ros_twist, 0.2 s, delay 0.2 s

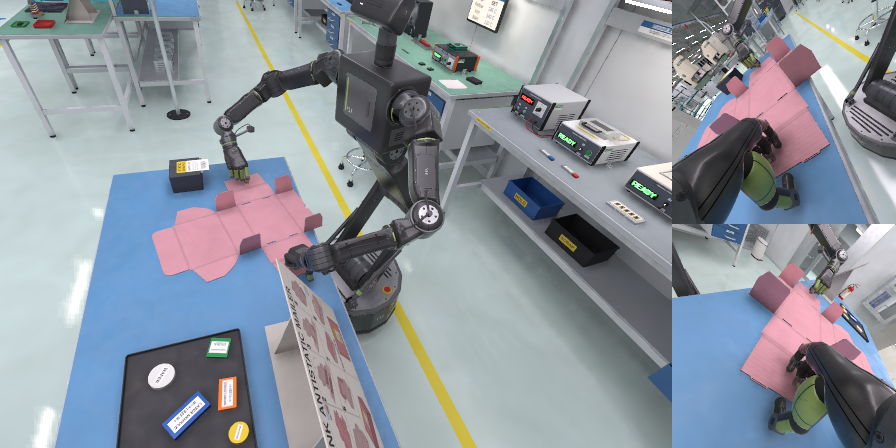R 434 -264 -2, 0 8 -100, 3 100 8, 25, tips 16 19 106, 17 75 107, 6 43 74, -10 40 66, -22 39 60. L 454 263 -3, 1 -8 -100, 2 100 -8, 25, tips 17 -19 106, 17 -75 107, 6 -44 74, -10 -40 66, -22 -39 60. Base. Camera 809 883 855, -44 -59 -67, -84 54 8

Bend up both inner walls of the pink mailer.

right_twist: {linear: {x: 0.000, y: 0.000, z: 0.000}, angular: {x: 0.01, y: 0.00, z: -0.01}}
right_gripper: {position: 0.025}
right_thumb: {thumb_x: 0.000, thumb_y: 0.000, thumb_z: 0.000}
right_index: {index_x: 0.000, index_y: 0.000, index_z: 0.000}
right_middle: {middle_x: 0.000, middle_y: 0.000, middle_z: 0.000}
right_ring: {ring_x: 0.000, ring_y: 0.000, ring_z: 0.000}
right_little: {little_x: 0.000, little_y: 0.000, little_z: 0.000}
left_twist: {linear: {x: -0.003, y: -0.002, z: 0.000}, angular: {x: 0.01, y: -0.01, z: 0.01}}
left_gripper: {position: 0.025}
left_thumb: {thumb_x: 0.000, thumb_y: 0.000, thumb_z: 0.000}
left_index: {index_x: 0.000, index_y: 0.000, index_z: 0.000}
left_middle: {middle_x: 0.000, middle_y: 0.000, middle_z: 0.000}
left_ring: {ring_x: 0.000, ring_y: 0.000, ring_z: 0.000}
left_little: {little_x: 0.000, little_y: 0.000, little_z: 0.000}
cmd_vel: {linear: {x: 0.000, y: 0.000}, angular: {z: 0.00}}
